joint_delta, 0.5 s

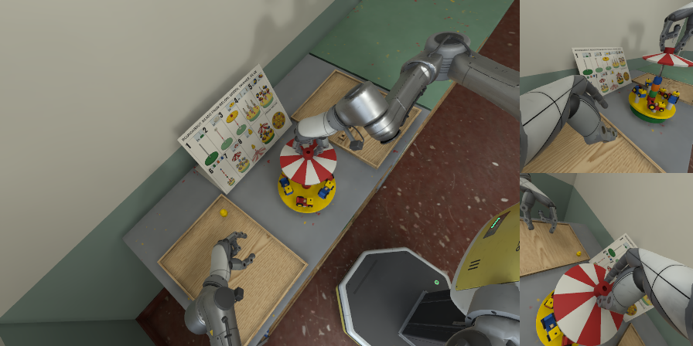R joints 66 42 -62 127 46 -81 62, 579 2 297, 3 2 -100, 85 53 4, 14, tips 15 29 134, 17 71 135, 7 48 68, -11 47 60. L joints 20 72 -30 106 119 -39 -9, 567 313 174, -15 -64 -75, -89 41 -18, 29, tips 14 -20 134, 16 -82 136, 7 -48 80, -10 -43 71. Torso joints 821. Base. Camera 340 355 1013, 38 -27 -89, -75 -65 -13

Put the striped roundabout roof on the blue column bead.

R492501500494500509495486t501520494i503481494m500500500r500499500 L500500500500500500500499t500500500m500500500r500500500 B500500500
